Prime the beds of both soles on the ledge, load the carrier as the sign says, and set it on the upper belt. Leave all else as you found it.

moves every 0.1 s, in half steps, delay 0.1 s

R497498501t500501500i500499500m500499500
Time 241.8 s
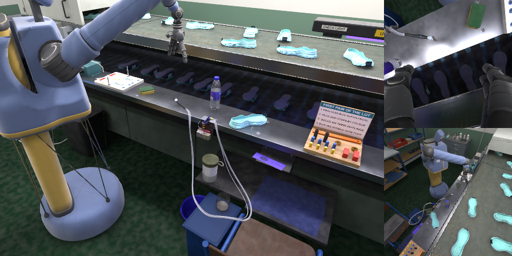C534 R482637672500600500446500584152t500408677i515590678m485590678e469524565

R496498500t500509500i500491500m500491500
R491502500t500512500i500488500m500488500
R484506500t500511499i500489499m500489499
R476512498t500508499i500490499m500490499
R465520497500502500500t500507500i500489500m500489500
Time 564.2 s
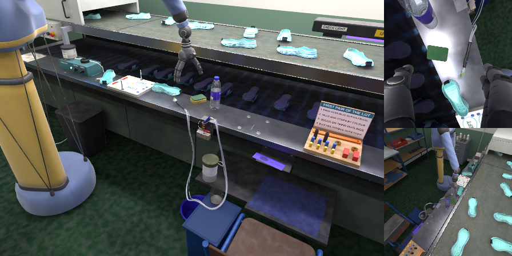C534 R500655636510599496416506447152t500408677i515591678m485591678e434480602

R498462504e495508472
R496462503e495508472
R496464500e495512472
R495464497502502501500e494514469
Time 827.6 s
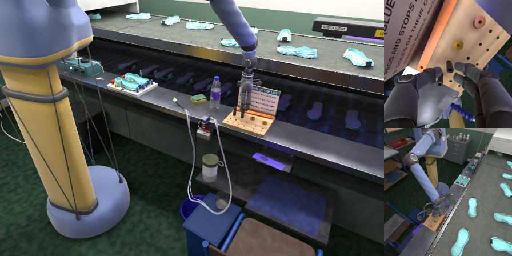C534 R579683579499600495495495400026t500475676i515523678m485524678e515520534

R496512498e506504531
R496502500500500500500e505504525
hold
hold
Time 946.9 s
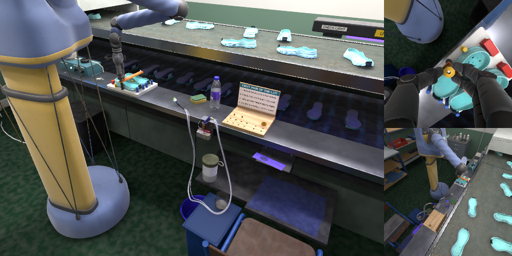C534 R381677675500600500483500598017t500479676i515519678m485519678e482563655

R498496499503488499500t500503499i500498499m500498499e504476509
R498496499503472499500t500499500i500499500m500499500e503460520
R500496500501444498500t500498500i500501500m500502500e504462518
R500494500500418500500t500497500i500503500m500503500
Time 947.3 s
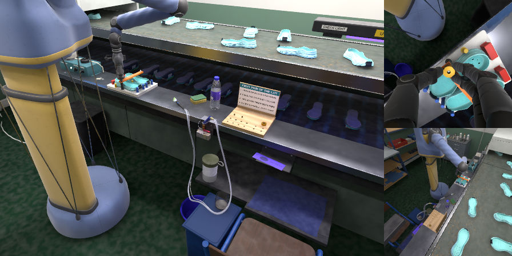C534 R382677675500600501469499595019t500478676i515520678m485519677e482559658

R501494498500406500500m500504500e508478502
R500494500500404500500
R498496499500404500500
R498498499500404500500e503482504
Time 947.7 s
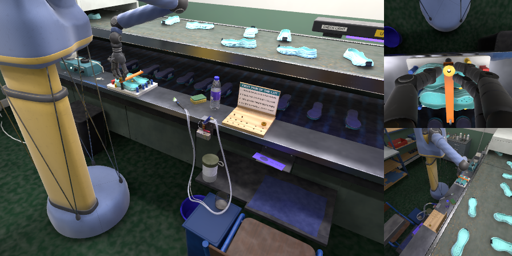C534 R382676675500600501416499555025t500475676i515523678m485522678e482554660

R497498501500404500500i500501500
R498496504500404500500m500501500
R497498501500404500500e501482507
R497498501502404501500
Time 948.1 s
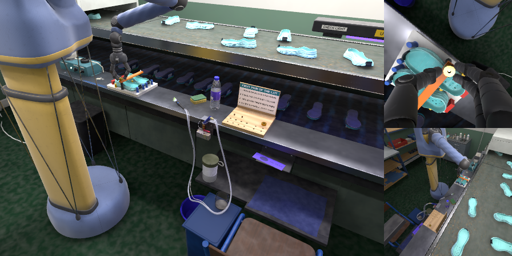C534 R382676676499600500401499487025t500475676i515524678m485523678e481551662

R497498501502406501500e504494497
R498498499500406500500t500499500
R496498500500404500500
R495496502502402501500
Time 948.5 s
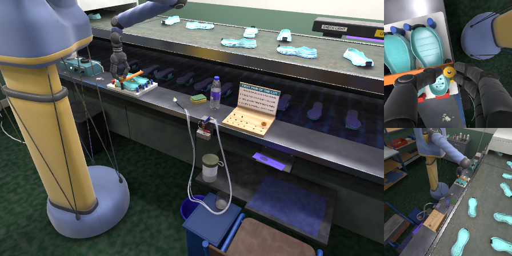C534 R382676676499600499432499427026t500475676i515524678m485523678e481548663

R496498500502400501500
R496498498501398498500e491480516
R496498498501398498500
R494496499500400500500e494476515
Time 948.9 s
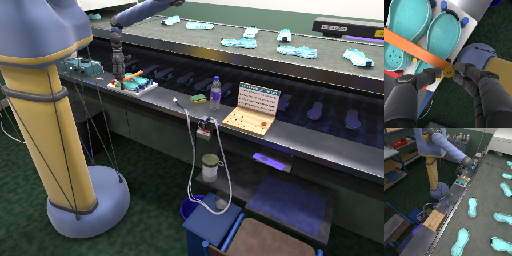C534 R382676676500600499499499400027t500474676i515524678m485523678e479545666

R495498497500400500500
R496496498502400501500
R497498496500398500500e496478512
R497498496500400500500
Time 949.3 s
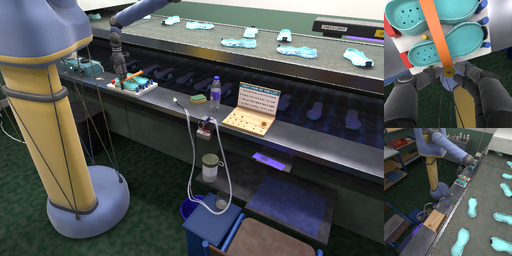C534 R381676676500600499566500425027t500474676i515524678m485523678e477541670

R496498498500400500500e490476515
R497498496500400500500
R497498496502400501500
R497498496502400501500e495478509
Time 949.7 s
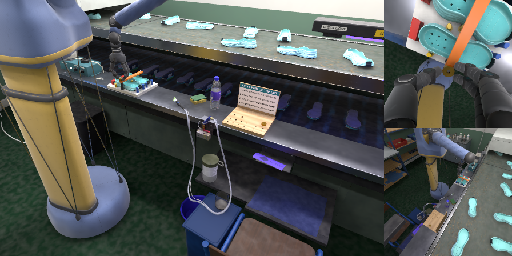C534 R381676675501600499599499489027t500474676i515524678m485523678e474536674

R497500496500400500500
R497500496500398500500
R499500497500402500500e493482508
R499500497500432500500
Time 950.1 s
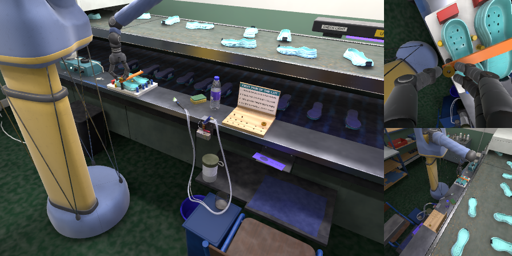C534 R381676675501600500581500559027t500474676i515524678m485523678e471532677

R499498497500472500500
hold
hold
R496500498500512500500t500502500i500497500m500499500
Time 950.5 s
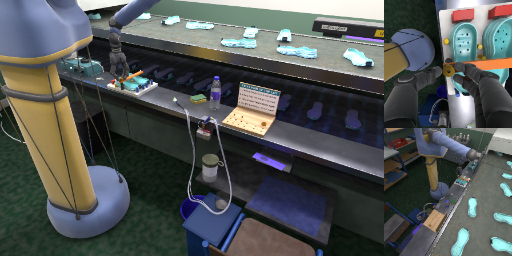C534 R381677675501600500567500575027t500474676i515524678m485523678e470530678

R494500499500530500500t500504500i500495500m500496500
R496498500500558500500t500504500i500495500e514512487
R496498500500584500500t500504500i500495500m500496500
R497498501500598500500t500499500i500500499m500496500
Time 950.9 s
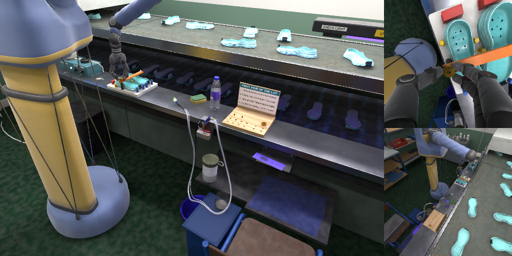C534 R381677675500600500586500551021t500477677i515520678m485520678e471532677

R497498501500600500500t500501500i500499499m500501500e518522480
R497498501500602500500t500503499i500497499m500499500
R497498501500600500500t500507498i500495499m500497499
R497498501500600500500t500508497i500493498m500495498e515520481
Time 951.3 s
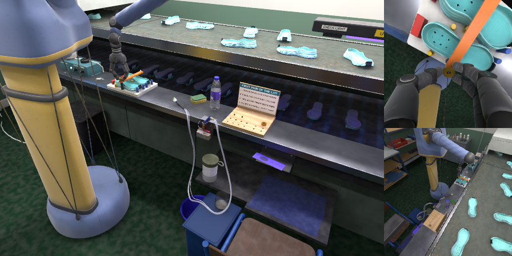C534 R381677676500600500598500480019t500478677i515519678m485520678e474537673

R498498499498600499500m500495498
R498498499498602499500t500508497
R500498500500602500500e514520478
R500498500501600498500
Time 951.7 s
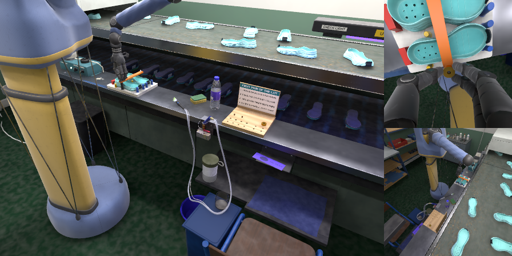C534 R381677676500600499559500419017t500479676i515518678m485519677e476542670

R498498499500600500500
R500496500500600500500e511520479
R501496498500600500500
R498498499498600499500
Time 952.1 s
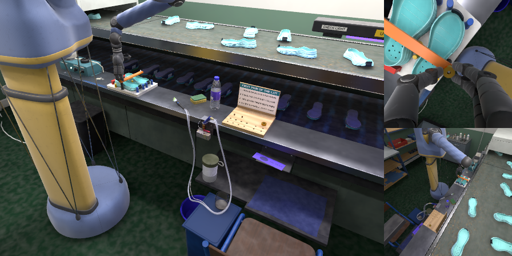C534 R381677676500600500490500400017t500479676i515518678m485519677e479546666

R498496499498602499500e509516484
R499496497500602500500
R499498497501602498500
R499496497500600500500e510514482
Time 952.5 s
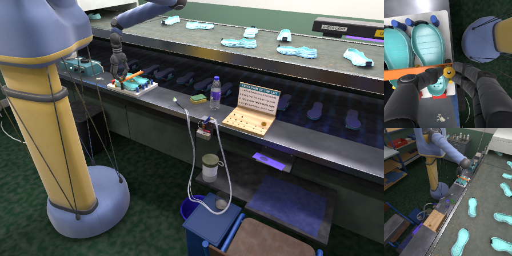C534 R382677676499600500425500433017t500479676i515519678m485519677e480550663

R497496496500600500500
R496496498500602500500
R496496498498600499500
R496496498498598499500e507512488
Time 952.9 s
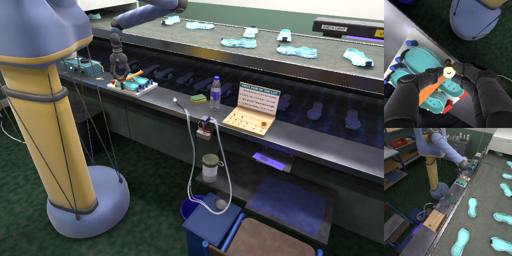C534 R382677675500600500400500501017t500479676i515519678m485519677e481554660

R497498496500598500500
R496496498500598500500
R496496498500596500500e506514485
R496498498498596499500
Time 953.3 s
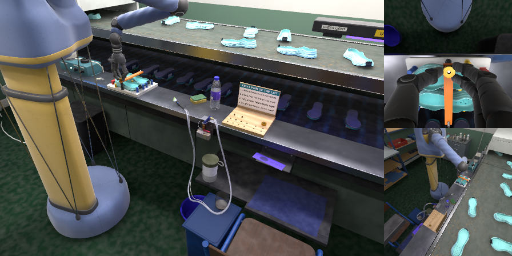C534 R382677675500600500425500566017t500479676i515518678m485519677e482558658

R496496498498596499500
R496496498500586500500e502512488
R496496498501554498500
hold
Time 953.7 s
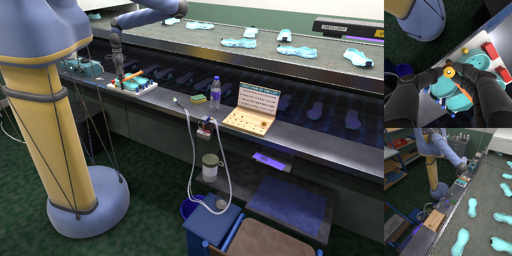C534 R381677675500600500479500598017t500479676i515519678m485519677e482561656

R498496499500502500500t500506498i500495498m500496499
Rt500505499i500496499m500497500
hold
R498496499500498500500t500504499i500496499m500498499
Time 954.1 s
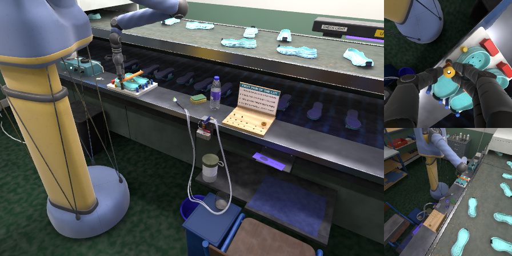C534 R381677675500600500483500598018t500479676i515519678m485519678e482561656

R498496499500488500500t500501499i500499499m500499499e501476510
R498494499500470500500t500499500i500501500m500501500e499456522
R500494500500440500500t500498500i500502500m500502500
R501494498500414500500t500497500i500503500m500503500e505474507
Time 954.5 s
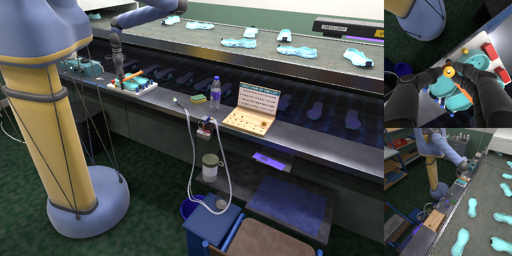C534 R381677675500600500467500595020t500478677i515520678m485520678e481556659

R501494498500402500500m500503500
R500494500500400500500t500499500e502476508
R499496502500400500500
R499498502502400501500e499480506
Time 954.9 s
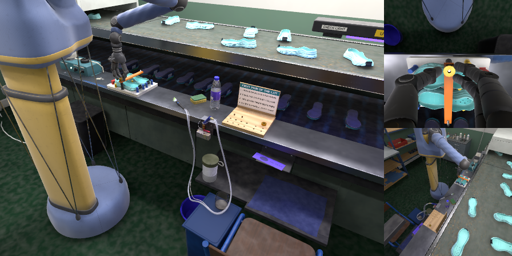C534 R382676675500600500414500551025t500475677i515523678m485523678e481551662

R497498501502400501500
R497496501501404498500i500501500e501494503
R496496500501406498500m500501500
R496498500500404500500
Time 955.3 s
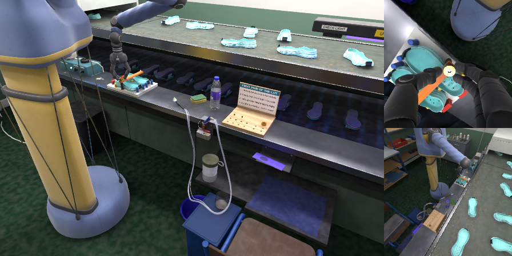C534 R382676676500600500402500482025t500475677i515523678m485523678e480548664

R497498501500400500500t500499500
R497498501500400500500e501482507
R497498501502400501500
R497498501502400501500e497476510
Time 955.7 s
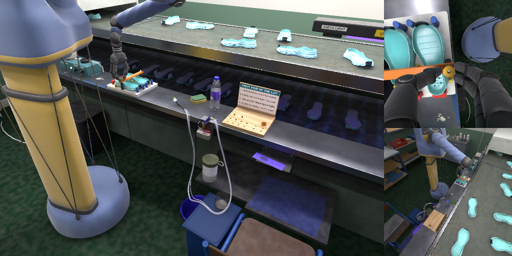C534 R382676676500600500439500421027t500475677i515524678m485524678e479546666

R496498498500400500500
R495496497500400500500
R495496497500400500500
R496498498500398500500e493478512
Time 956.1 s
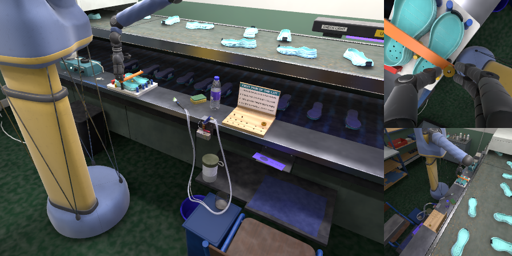C534 R381676676500600500507500400027t500474677i515524678m485524678e477542669

R496498498502398501500
R496498498502400501500
R496498495500400500500e492476514
R495496497500400500500
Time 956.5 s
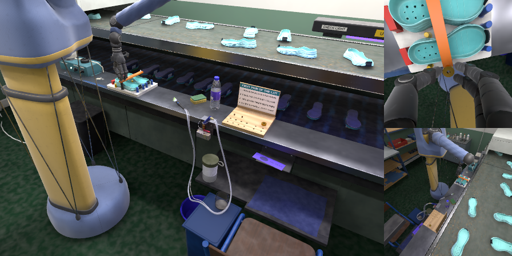C534 R381676676500600500573500431027t500474677i515524678m485524678e476538672

R496496498502400501500
R497498496502400501500e493480508
R498500495500398500500
R497500496500398500500
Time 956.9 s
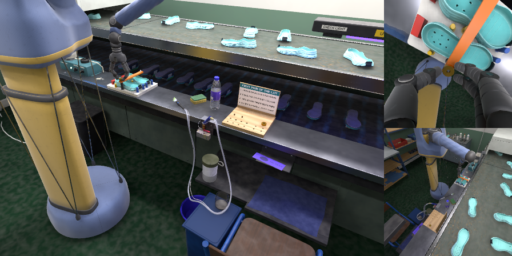C534 R381676675500600500600500498027t500474677i515524678m485524678e473533675

R499500497500400500500e490480510
R499500497500400500500
R499500497500416500500
R499498497502452501500
